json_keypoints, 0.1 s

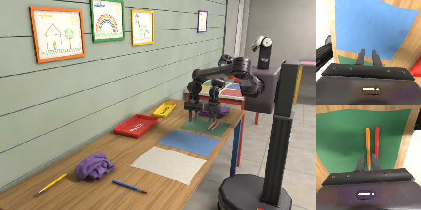R 328 138 827, 0 0 -100, -100 -6 0, 20. L 358 411 911, 0 0 -100, 98 18 0, 22. Base. Camera -212 1789 1486, 49 -82 -31, -86 -51 0
{"right": {"points": [327.9, 138.6, 947.0, 347.8, 139.6, 827.0, 308.0, 137.1, 827.0]}, "left": {"points": [358.3, 411.0, 1031.1, 378.9, 414.4, 911.1, 337.6, 407.0, 911.2]}, "base": [0.0, 0.0, 0.000]}

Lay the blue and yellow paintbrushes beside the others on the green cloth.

{"right": {"points": [330.5, 134.8, 959.4, 349.9, 138.4, 839.3, 310.8, 130.4, 839.4]}, "left": {"points": [358.5, 410.9, 1031.1, 379.0, 414.4, 911.1, 337.8, 407.0, 911.1]}}
